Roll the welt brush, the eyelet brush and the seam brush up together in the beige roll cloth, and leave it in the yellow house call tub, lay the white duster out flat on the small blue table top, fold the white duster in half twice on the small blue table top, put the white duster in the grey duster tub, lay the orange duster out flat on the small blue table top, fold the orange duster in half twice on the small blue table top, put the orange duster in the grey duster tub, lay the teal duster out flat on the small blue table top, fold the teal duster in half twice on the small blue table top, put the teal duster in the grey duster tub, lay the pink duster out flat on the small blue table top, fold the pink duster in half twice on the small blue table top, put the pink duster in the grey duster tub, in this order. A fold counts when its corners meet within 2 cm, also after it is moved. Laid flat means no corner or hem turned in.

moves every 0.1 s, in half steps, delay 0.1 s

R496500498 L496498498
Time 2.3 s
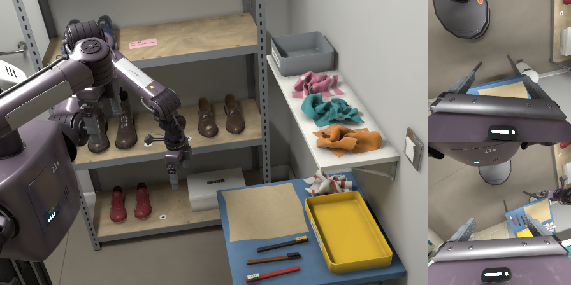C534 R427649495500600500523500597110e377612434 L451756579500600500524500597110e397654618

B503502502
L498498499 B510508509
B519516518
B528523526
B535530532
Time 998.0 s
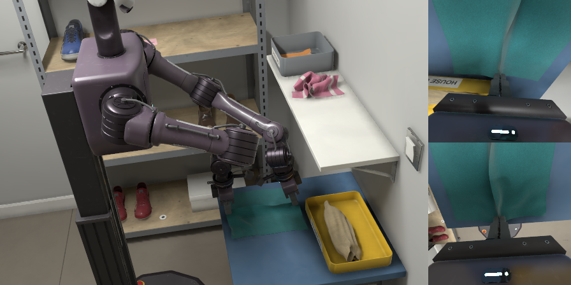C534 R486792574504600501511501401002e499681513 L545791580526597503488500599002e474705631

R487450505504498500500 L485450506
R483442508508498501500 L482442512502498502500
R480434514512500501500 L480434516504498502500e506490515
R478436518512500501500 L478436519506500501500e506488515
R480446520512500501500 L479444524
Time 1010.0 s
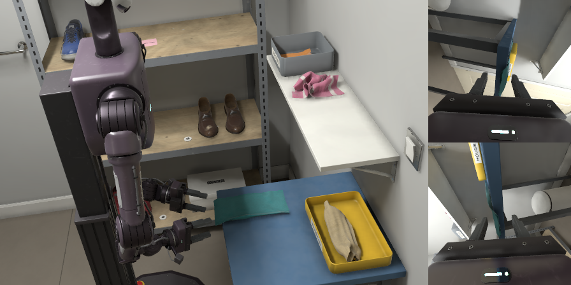C534 R471801565588516545483598498054e427730496 L467801596596517477517402502054e408731653

R502500500 L502500500
R508500501 L508500499
R514500504 L514498498e498500500
R521498509e498498496 L523498497e494500499
R527498511500500500497e495498493 L527500497500500500497e494500499
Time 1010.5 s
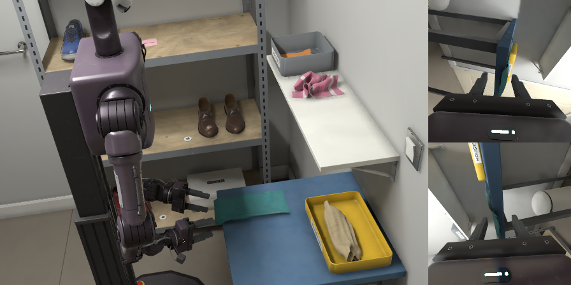C534 R474801566588516545483598498054e427730495 L471801595596517477517402502054e408731653

R523498509e496500496 L527498497e498502500
R519498506e500500496 L523498497498500500496e500502500
R515498508e500500498 L517498496e500502500
R511496507500500500495e498500498 L513496495500500500500e498500500
R507496505e496498498 L510496497e496500500
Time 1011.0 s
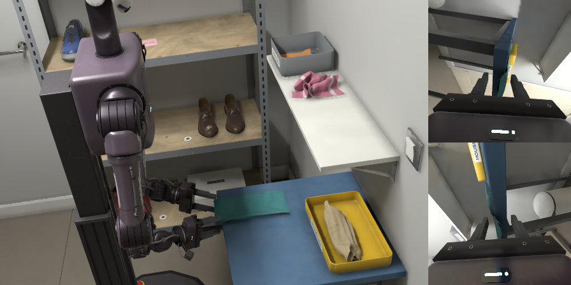C534 R480801568588517545482598498049e427730495 L477800594596516477517401502050e408731653

R506494503500500500495e495498495 L506496499500500500494e496500502
R502494502e493498495 L502496498e494498503
R500494502500500500494e493498495 L500494500500500500494e492498503
R498494500e493498495 L498494500e489498505
R496494500500500498495e493498493 L498494500500500500495e489498505
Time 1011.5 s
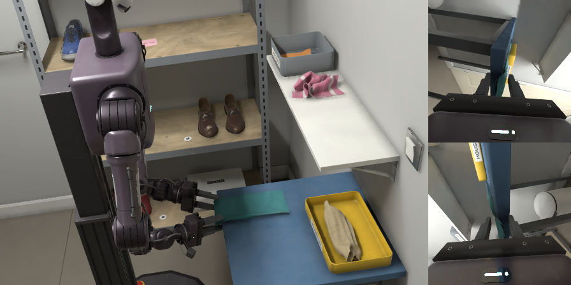C534 R481799568588517545482598498038e425729493 L478799594596516477517402503038e406730654

R496494500e495498495 L498494500
R498496500500500500493 L498494500500500500494
R498496500 L496496502
R498496500500500500494 L496496500500500500493
R496498500 L494496499
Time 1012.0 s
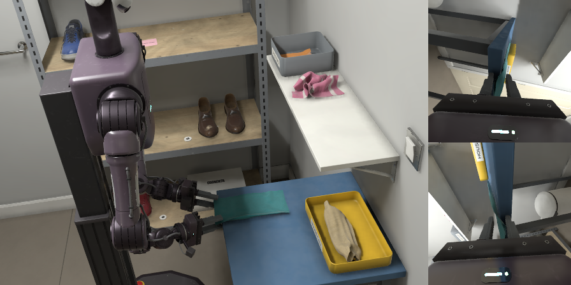C534 R480798568588516545483598498020e424729492 L477798594596516477517402502020e405730655

hold
hold
R498498500500500500494 L498498498500500498494
hold
R498500500500500500486 L496500500500500500486
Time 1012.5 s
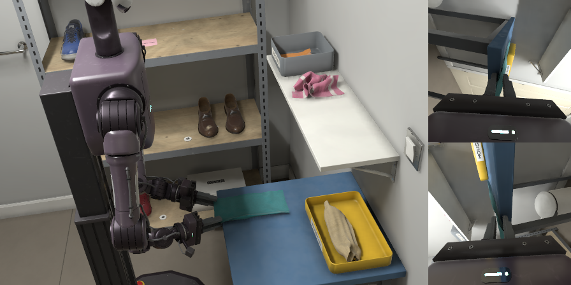C534 R480798568588516545483598498014e424729492 L477798594596516477517401502014e404730655

Le490498499
R498500500 L496502502
L496502500
hold
hold
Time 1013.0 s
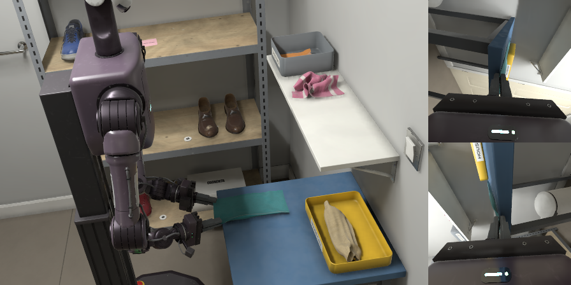C534 R480798568588516545483598498002e424729492 L477798594596516477517401502002e403730655

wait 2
R504490500499500508500 L504492500499500508500
R512482501498500516500 L514484502498500518500
R520472500497500524500 L522474503497500526500
R530462502496500530500 L528466503496500532500
R538458504496500532500 L536462504496500534500
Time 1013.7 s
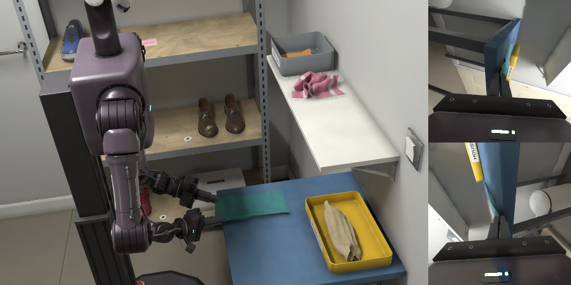C534 R482794568585530544468595497002e430724481 L480794594593530477532405504002e406725667

R530466504496498534500 L534468504496502534500
R530468504496498532500 L534468504496502532500
R530470506496500532500 L534470504496500532500
R534474506496500532500 L536474504496500532500
R538478506496500530500 L540478505496500530500
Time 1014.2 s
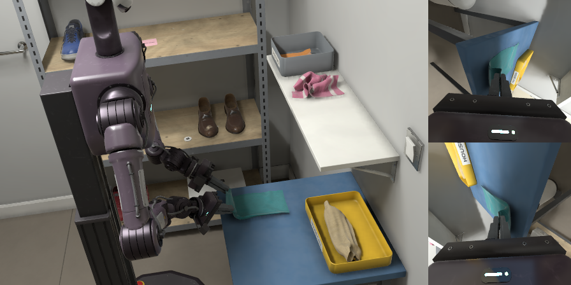C534 R492785570571556543441580493002e439715470 L490785595579557475560420507002e413717679

R540484505496500530500 L542484505496500530500
R542490505496500532500 L544490505496500532500
R543494507496498532500 L546494503496502532500e543486511
R546496505496498532500 L548496506496502532500e544496499
R546498505496500532500 L549498508496500532500e544508483
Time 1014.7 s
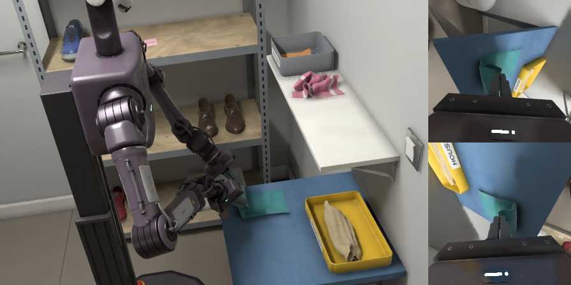C534 R504782571552575541420560490002e449711469 L503782597559576473580441509002e423713682

R544500505496500532500 L547502508496500532500
R544508503496498532500e551516546 L546508505496502532500
R544514503496498532500 L546514505496502532500
R544520505496500530500 L544520505496500532500
R542524505494500530500 L542524505496500530500
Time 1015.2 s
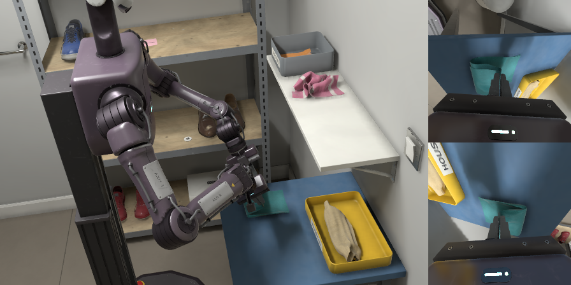C534 R518784573528588538407534489002e462714481 L517784599535588470593466511002e438718671

R538524504495500526500 L536526504497500526500
R534524504497500522500 L534526504499500522500
R530528504498500518500 L532528504500502518500
R528530503498498516500 L528528503498502516500
R522524503499498512500 L522524503499500512500
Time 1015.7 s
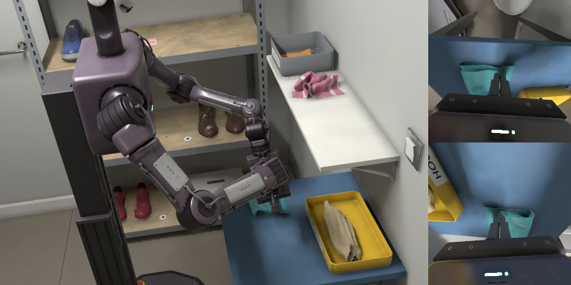C534 R529792574508593535401513488002e473714497 L528792600515593468599488511002e454716659

R516516502497500508500 L514516502499500508500
L504508500
R500500500500500502500
hold
L498502502
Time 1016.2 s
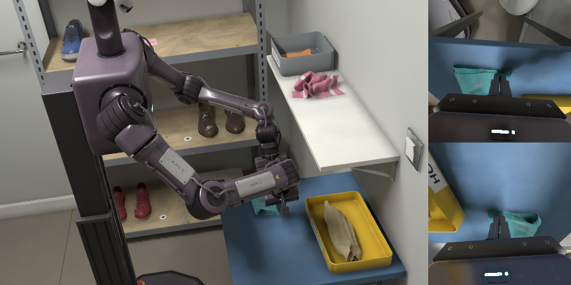C534 R532795574502594535401507488002e476713501 L531795600510594467599493511002e458715656

hold
R498498500
L498498500
hold
hold
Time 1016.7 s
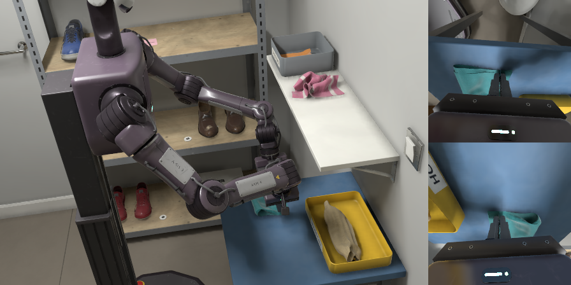C534 R532795574502594535401507488002e476713501 L531795600510594467599493511002e458715656

hold
R498498500500500500510 L498502502500500500510
R500500500500500500508 L498504502500500500508
R502500500 L500502500
R502500500500500500511 L502504502500498500513
R504500500 L506500501
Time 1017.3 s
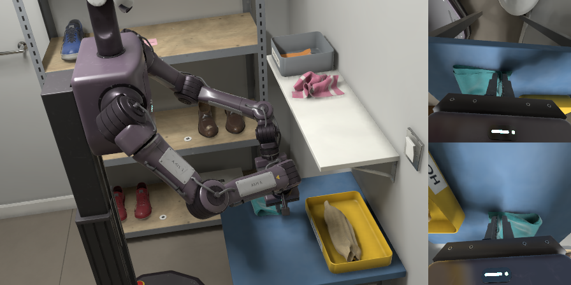C534 R533795575502594535401507488012e477713501 L532796600510594467599493511012e458715656

R504500498500502498508 L504500500500500500508
R504498500 L504498500
R504498500 L504498502500500498500
R508498501500500498500 L508496501500500496500
R512496501501500494500 L510496501501500494500
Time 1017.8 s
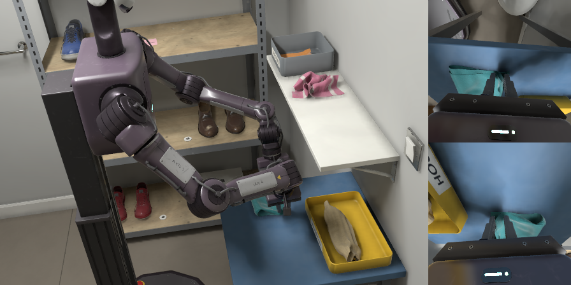C534 R534796575503594535401508489019e477713502 L534796601511594467599493512018e459715655

R512494501501500492500 L510496501501500492500
R510494499501500492500 L508496503503500492500
R508492501501500492500 L504492502501500492503
R506488501501500492503 L502486500501500492500
R502480496501500492500 L502480502501498492500
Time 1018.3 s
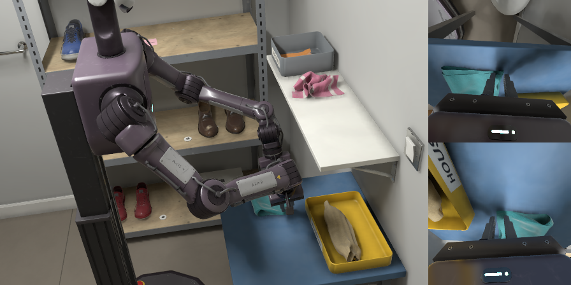C534 R538794575510593535402515489019e476713500 L536795601517593468598486512018e458715657

R503474494501500492500 L500474504501500492500
R501472494501500492500 L497472508501500492500
R499472492501500494500 L497472510499500494500
R495476489 L494474515494502497500
R489480487502498502503 L487478521488502499503
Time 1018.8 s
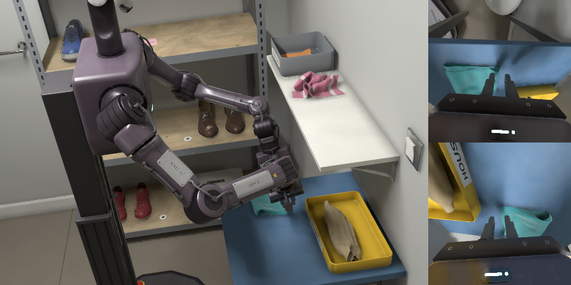C534 R539787573516592536403521489022e475712495 L536788603523592468597479512021e454715663

R484482486504498504500 L481480528482504498500
R480484485504500504500 L476482531478504497500
R479488487504500502500 L479484528478504497500
R483492490502500502500 L484490520484504498500
L491494509492502499500
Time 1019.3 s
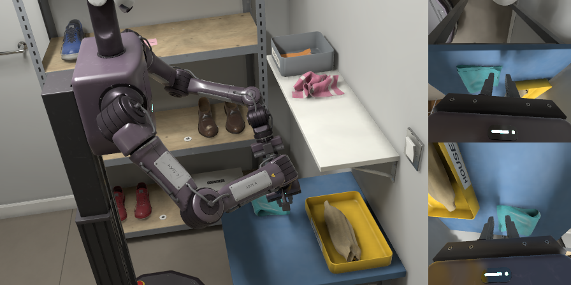C534 R534784570513591539402518489025e472712490 L532783610524584452597480512024e446715671

hold
hold
R498498500
R496498502500498500509 L498498502500500498503
R493498505500500502500 L495498505499502494500
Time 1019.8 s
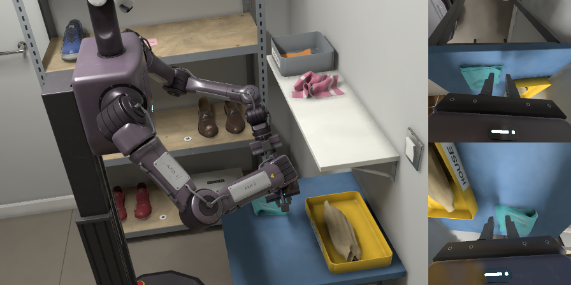C534 R534784569512591539402518489025e473712490 L531783611524583450597480512024e445715672

R490500513500500504518 L495500509499506490504
R487504525498500504500 L494500515498510484500
R482506534497500506523 L495500522495514477500
R477506540497500508500 L493502527493516473500
R479506540495500507508 L493502529496518469503
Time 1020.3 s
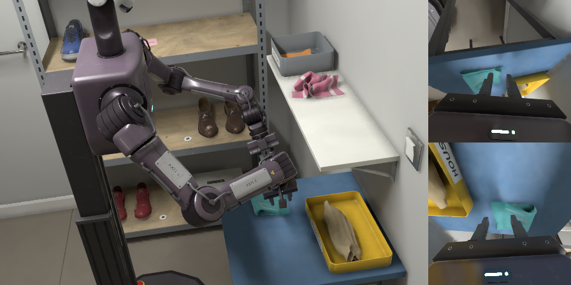C534 R531785575508592537402513488050e475713496 L530783615531578445594465504028e438714677

R481506540495500507500 L493504527496518469500
R482506536495500507506 L495504526494518469500
R484508532495500507500 L495506524494518469500
R488508531495500505505 L495506522495518471504
R488506531494500503500 L496510520495518471500
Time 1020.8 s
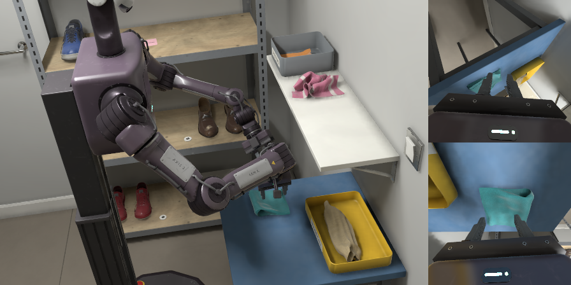C534 R527787586501594533401506488069e478713507 L529785623541564435579440491035e431713681

R488506531493500505505 L496514520494518469500
R491506529495500505500 L496516520493518471500
R491506527496500504506 L496516520495518471504
R491508521496500504500 L496516514496518469500
R494506515496500502500 L495518507496518469500
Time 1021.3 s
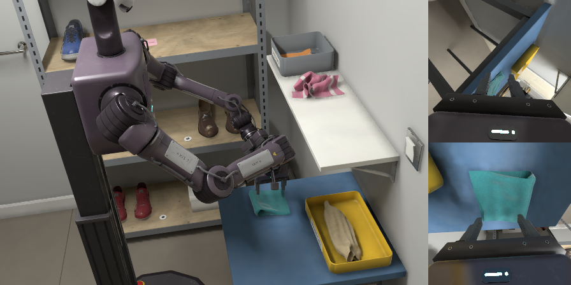C534 R524789595497596528401501487080e481712518 L528789629544548424557420482039e434713680

R495508509 L498516502495518471500
R495510505 L498516498495518471500
R498512502 L499518494493516471500
R498512502 L499520494493516471503
R498512502 L500520496495516471500
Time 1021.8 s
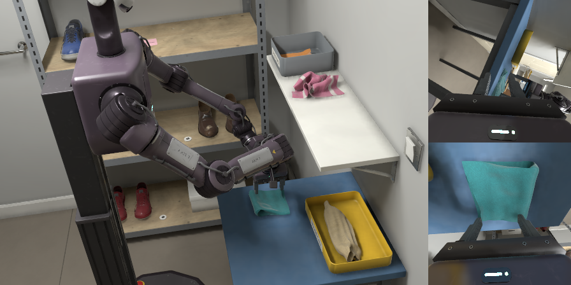C534 R524793597497597526401500488080e481712520 L528795629542531415529406480039e449713671

R500512500 L504516498497514473505
R498508500 L502508500498510482500
R498504500 L496500498499508490500
hold
hold
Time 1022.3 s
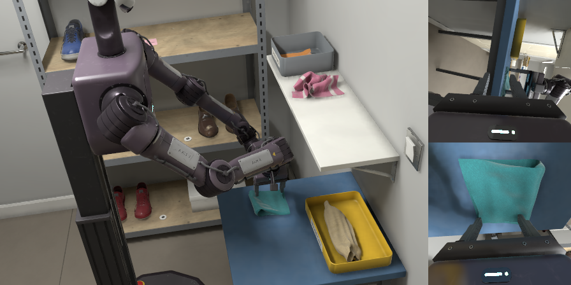C534 R524795598497596526401500487080e481712522 L529799629537522409509402480044e458716653

R498498498
hold
hold
hold
hold
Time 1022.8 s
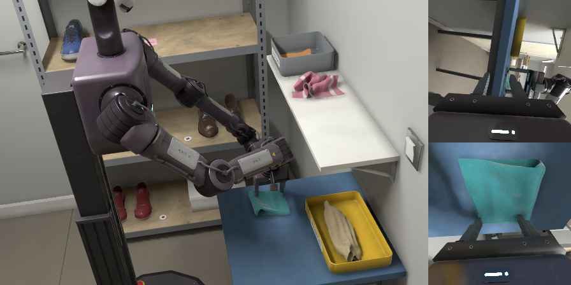C534 R524795598497596526401500487080e481712522 L529799629537521410509402481044e458716653

hold
R496498496
hold
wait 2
R498502498
R500510498500502500500
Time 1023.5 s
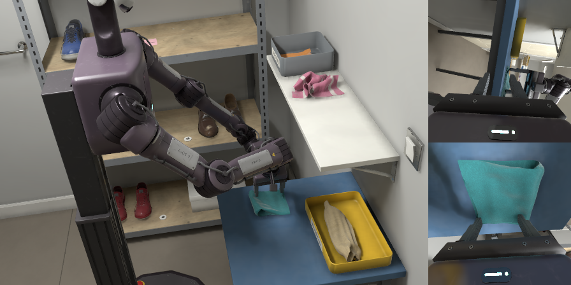C534 R524795598497596526401500488080e480713521 L529799629537521410510402481044e458717653

R500514500
R498508500
R498506500498500500500
R498506502
R496504504
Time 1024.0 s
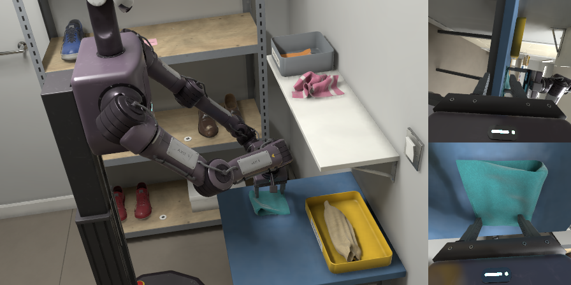C534 R524797598497597525401500488080e480712523 L529799629537521410509402481044e458717653

R495502509
R494502513
R494502517
R494500517
R492500517
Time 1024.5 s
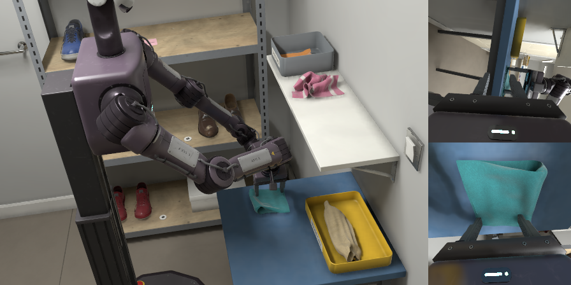C534 R524797601498597525401500489080e481712526 L529799629537521410509402481044e458717653

R492500515
R494500513
R495500509
hold
hold
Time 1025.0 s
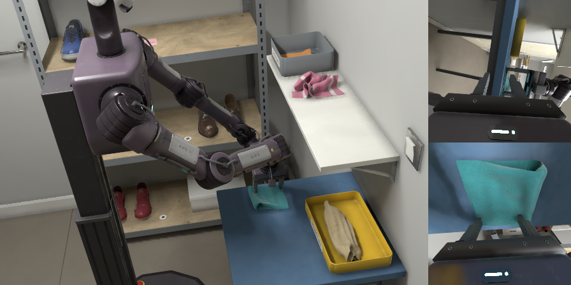C534 R524797605497597525401500489080e481711529 L529799629537521410509402481044e458717653

hold
R496500500
R494502501502500502500
R493502505
R493502509
R494502513
R494500515
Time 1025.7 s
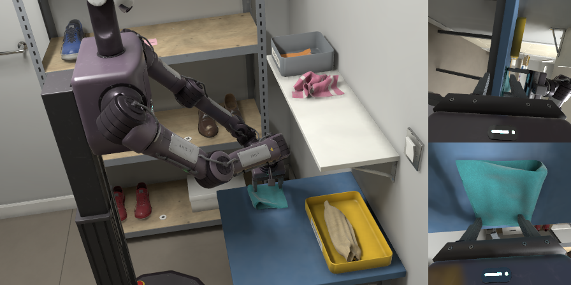C534 R523797607497597526401500489080e481711531 L529799629537521410509402481044e458717653

R492500519
R494500519
R493498521502498500500
R494498519
R494498517
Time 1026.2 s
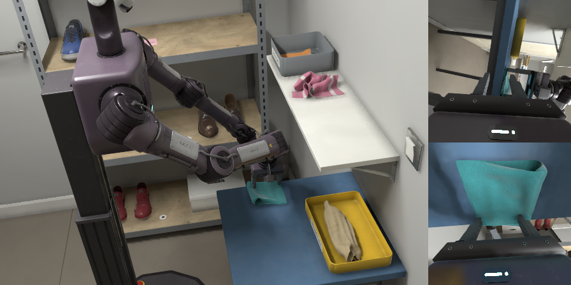C534 R523797612497597526401500488080e481710536 L529799629537521410509402481044e458717653

R494498513
R495498509
R495500507
hold
hold
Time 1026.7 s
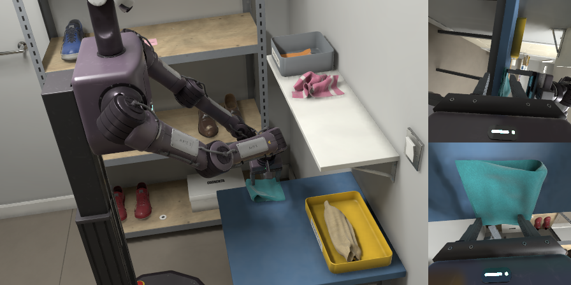C534 R522797616497596526401500488080e481709539 L529799629537521410509402481044e458717653

hold
R498500500
R498502502
R498502502
R496500502498500502500
R496502502
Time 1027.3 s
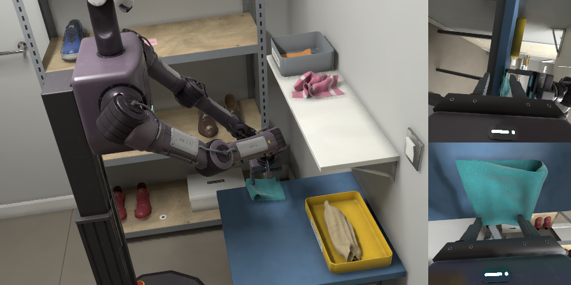C534 R522797616497597526401500488080e481708540 L529799629537521410509402481044e458717653

hold
hold
hold
R496498496502500500500
R496494496
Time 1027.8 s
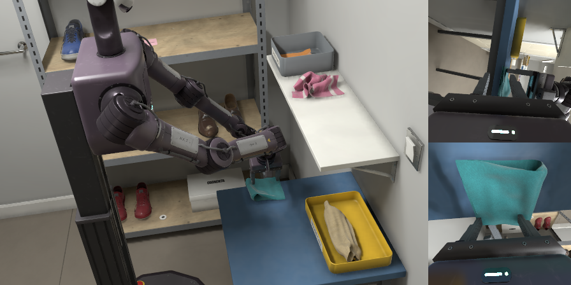C534 R522797617497597526401500488080e481708540 L529799629537521410509402481044e458717653

R497488494
R497482494500500500497
R495478491
R495476487500500498492
R496472481500498496500
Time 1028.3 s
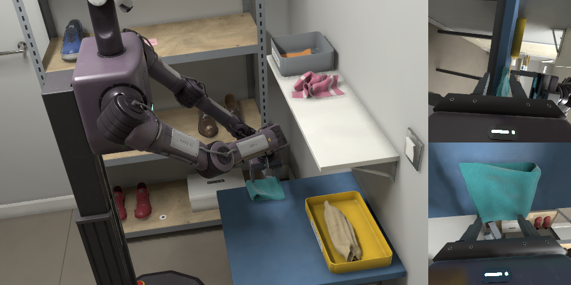C534 R522793615497597526401501488079e481709536 L529799629537521410509402481044e458717653

R495466475499494494487
R494462467499492492500
R493460461499490490495
R493460459497490488500
R493458461495488487496
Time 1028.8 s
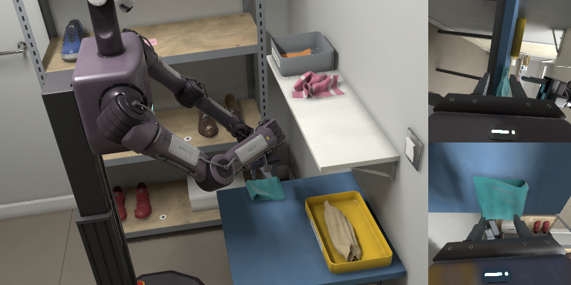C534 R521783607504597525402509481061e481712523 L529799629537521410509402481044e458717653

R493456459495486487500
R495452457493486487496
R495450453491484487500e520476464
R495448453491482487496e533458460
R495452455491482487500e533456462
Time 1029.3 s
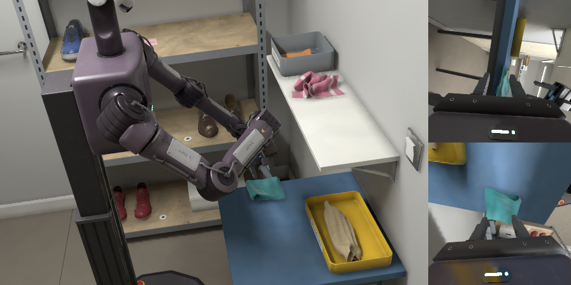C534 R520769595514597520408520466049e485707512 L529799629537521410510402481044e458717653

R495458459493484489496e526460467
R496468469495488493500e519468478
R496478479495494495500e513476489
R497490490
R498496498500498500500
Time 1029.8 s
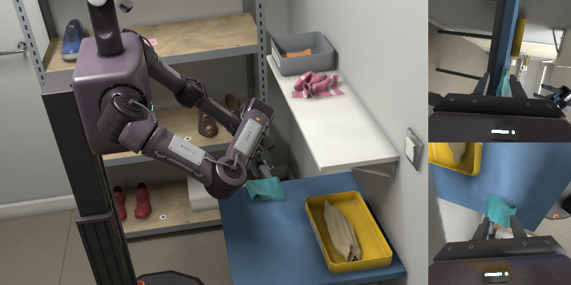C534 R519762588519597516413524456045e489700506 L529799629537521410509402481044e458717653

hold
R498498498500500500500
hold
hold
R498488498498496496500e508486499 L497494492500500498500
R499476494497490494497e519470496 L498494486e501498506
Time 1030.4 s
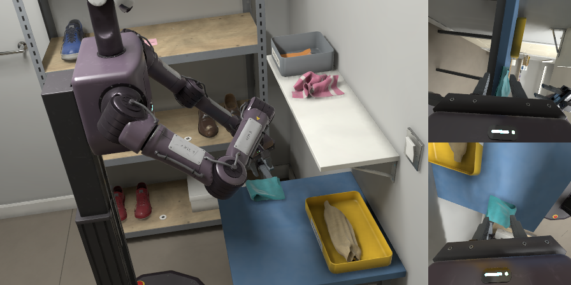C534 R519761588519597516414525455045e490699505 L529799629537521410509402481044e458717653

R499458490493482489500e529446493 L500494480500502498500e499496510
R499446488489476487500e535426494 L503492478500502498497e499498508
R499440488488474486500e534416498 L501494476e500498502
R499440488488472486500e528416499 L503494476e500500498
R501442490489474487500e522420503 L503494478e502500496
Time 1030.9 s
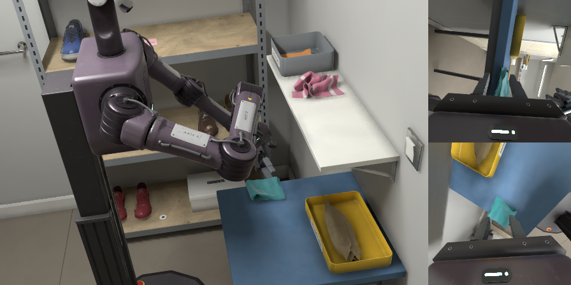C534 R520747586528595513430529435042e498679504 L531799623536521409508402481042e457716655

R503444492489476487500e517426506 L500494480e502500496
R505446493487476488500e513430510 L502494482502500498500e503500494
R509446495487476488497e509434511 L500496484502500498497e505500493
R512446497487478488500e505436511 L500494484500500500500e505500495
R514444498487478490500e503438510 L502492486e505500495
